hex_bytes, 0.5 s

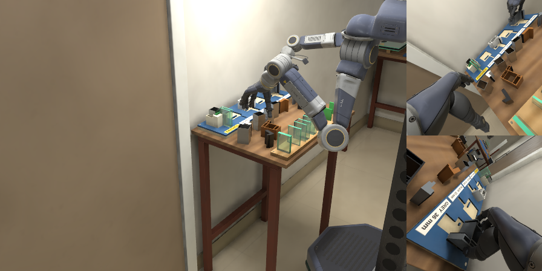R 309 819 2082, -29 94 16, -65 -7 -76, 42, tips 16 9 124, 16 87 126, 6 45 63, -10 43 56, -22 41 51. L 190 702 1533, 1 100 0, 57 0 -82, 96, tips 15 12 123, 21 -106 124, 4 -106 125, -13 -107 122, -28 -104 102. Base. Camera 880, -2 46 89, 100 3 0

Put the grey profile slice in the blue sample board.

8097F48308C17D7783B778008008008008008008008008008008008008008008007FC801802800800800000800800800800800800800800800800800800800800800800800800
